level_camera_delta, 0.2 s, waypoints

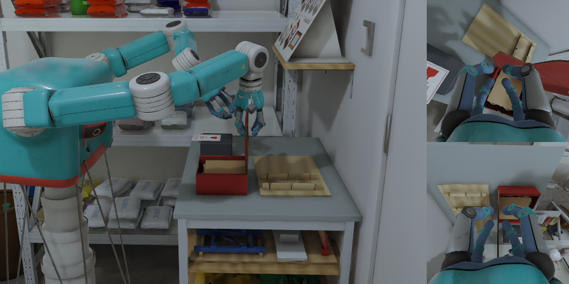R 98 395 1307, 1 98 18, -69 -13 71, 26, tips 0 -19 123, 19 0 123, 0 20 123, -19 0 124. L 53 405 1537, 64 77 0, 74 -63 -24, 24, tips 0 19 123, 19 0 123, 0 -19 123, -19 0 123. Base. Camera 608, 0 31 95, 100 0 0

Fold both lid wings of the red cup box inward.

R499500500500500500501t500500500i499500500m500500500r500500500 L510490515488474513501t500499500i500500500m500499500r499500500 B500500500
